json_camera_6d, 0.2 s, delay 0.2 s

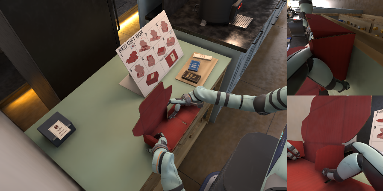R 112 96 986, -53 85 2, -84 -52 -18, 27, tips 21 21 104, 18 61 105, 4 61 105. L 40 215 888, -53 18 83, -59 62 -52, 57, tips 13 -6 105, 18 -78 105, 3 -73 105. Base. Camera 853, -7 -62 -78
{"right": {"position": [0.112, 0.096, 0.986], "rotation": [0.145, 0.108, -0.984, -0.837, -0.517, -0.180], "gripper": 0.027, "thumb": [0.021, 0.021, 0.104], "index": [0.018, 0.061, 0.105], "middle": [0.004, 0.061, 0.105]}, "left": {"position": [0.040, 0.215, 0.888], "rotation": [0.608, 0.763, 0.222, -0.590, 0.620, -0.517], "gripper": 0.057, "thumb": [0.013, -0.006, 0.105], "index": [0.018, -0.078, 0.105], "middle": [0.003, -0.073, 0.105]}, "base": [0.000, 0.000, 0.000]}

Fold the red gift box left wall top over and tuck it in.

{"right": {"position": [0.112, 0.099, 0.989], "rotation": [0.147, 0.115, -0.982, -0.835, -0.518, -0.186], "gripper": 0.032, "thumb": [0.012, 0.015, 0.104], "index": [0.018, 0.060, 0.105], "middle": [0.004, 0.060, 0.105]}, "left": {"position": [0.039, 0.207, 0.884], "rotation": [0.593, 0.753, 0.284, -0.603, 0.649, -0.463], "gripper": 0.048, "thumb": [0.013, -0.012, 0.104], "index": [0.018, -0.076, 0.105], "middle": [0.003, -0.069, 0.105]}, "base": [0.000, 0.000, 0.000]}
